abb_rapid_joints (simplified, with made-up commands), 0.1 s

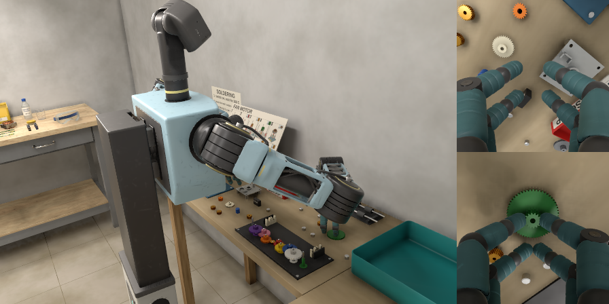R joints 56 28 -79 85 -120 82 11, 472 -103 20, 0 0 -100, -71 -71 0, 11, tips 19 -14 131, 19 14 131, -19 8 129, -19 -8 129. L joints 96 77 -123 130 -107 69 97, 337 277 91, 0 0 -100, 76 64 0, 20, tips 18 18 131, 19 -18 131, -19 -18 131, -19 18 131. Torso joints 799. Base. Camera -249 -930 727, 39 85 -36, 89 -45 -8
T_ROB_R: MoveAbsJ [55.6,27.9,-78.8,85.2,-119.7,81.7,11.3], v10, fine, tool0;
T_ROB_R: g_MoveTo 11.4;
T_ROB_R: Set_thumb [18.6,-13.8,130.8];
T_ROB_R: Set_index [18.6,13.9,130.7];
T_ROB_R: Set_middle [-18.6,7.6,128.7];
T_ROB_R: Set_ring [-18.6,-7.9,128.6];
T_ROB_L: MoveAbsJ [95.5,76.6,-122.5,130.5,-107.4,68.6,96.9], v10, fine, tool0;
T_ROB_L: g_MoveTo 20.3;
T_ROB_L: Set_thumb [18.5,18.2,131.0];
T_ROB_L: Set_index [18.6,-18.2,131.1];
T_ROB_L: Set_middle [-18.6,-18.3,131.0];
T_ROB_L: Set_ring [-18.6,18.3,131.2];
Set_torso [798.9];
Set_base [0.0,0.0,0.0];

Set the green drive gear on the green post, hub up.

T_ROB_R: MoveAbsJ [55.6,27.9,-78.8,85.1,-119.7,81.7,11.2], v10, fine, tool0;
T_ROB_R: g_MoveTo 0.0;
T_ROB_R: Set_thumb [18.6,-11.0,129.8];
T_ROB_R: Set_index [18.6,7.8,128.8];
T_ROB_R: Set_middle [-18.6,6.7,128.3];
T_ROB_R: Set_ring [-18.6,-6.9,128.6];
T_ROB_L: g_MoveTo 20.5;
T_ROB_L: Set_thumb [18.5,18.1,131.0];
T_ROB_L: Set_index [18.6,-18.3,131.1];
T_ROB_L: Set_middle [-18.6,-18.0,130.6];
T_ROB_L: Set_ring [-18.6,18.0,130.8];
Set_base [0.0,0.1,0.0];
